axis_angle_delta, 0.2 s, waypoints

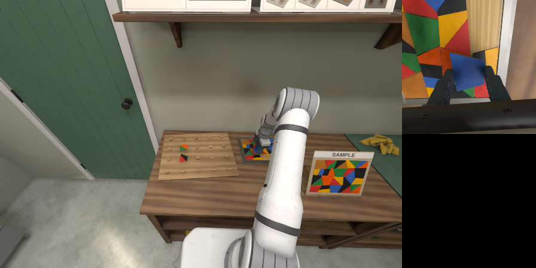R 636 -183 832, 1 0 -100, -99 -11 -1, 43. Base. Camera 6 152 1568, 72 2 -70, 3 -100 0

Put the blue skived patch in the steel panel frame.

position: -1.8 -4.0 -1.4; rotation: 0.04 0.04 -1.00 1.5; gripper: 3.9
base: 0.0 0.0 0.0
